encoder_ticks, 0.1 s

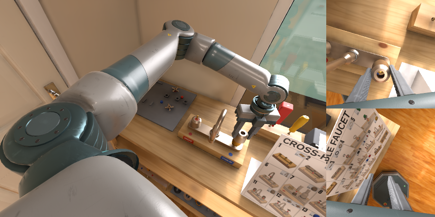R joints 104 58 -95 130 -80 91 -54, 463 -277 306, 0 0 -100, -82 -58 -1, 40. L joints 89 25 -104 100 -93 75 -66, 592 86 140, 0 0 -100, 64 -77 0, 49. Torso joints 762. Base. Head 47 48. Camera 110 57 705, 45 49 -75, 73 -68 0
3231,2707,972,3521,1136,3080,1435,40,3066,2336,861,3183,989,2907,1302,49,762,0,0,2048,2586,2596

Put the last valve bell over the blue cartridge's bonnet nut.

3231,2707,972,3521,1136,3080,1435,40,3063,2335,860,3181,986,2905,1301,40,762,0,0,2048,2586,2596
